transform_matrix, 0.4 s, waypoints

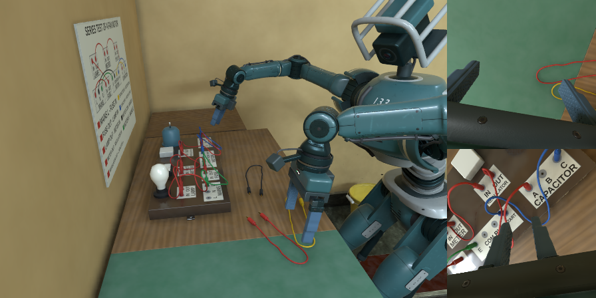R 556 -400 155, 42 -9 -90, -52 -84 -16, 28. L 443 358 175, 19 0 -98, 0 -100 0, 110. Base. Camera 641 956 595, -8 -92 -38, -99 10 -5
right matrix: 0.746 -0.517 0.421 0.556 -0.534 -0.841 -0.087 -0.400 0.399 -0.159 -0.903 0.155; gripper: 0.028
left matrix: 0.983 -0.003 0.186 0.443 -0.002 -1.000 -0.005 0.358 0.186 0.004 -0.983 0.175; gripper: 0.110
base: 0.000 0.000 0.000

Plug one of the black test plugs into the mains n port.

right matrix: 0.580 -0.722 0.377 0.516 -0.808 -0.567 0.160 -0.315 0.098 -0.397 -0.913 0.149
left matrix: 0.983 -0.003 0.185 0.443 -0.002 -1.000 -0.004 0.358 0.185 0.004 -0.983 0.174
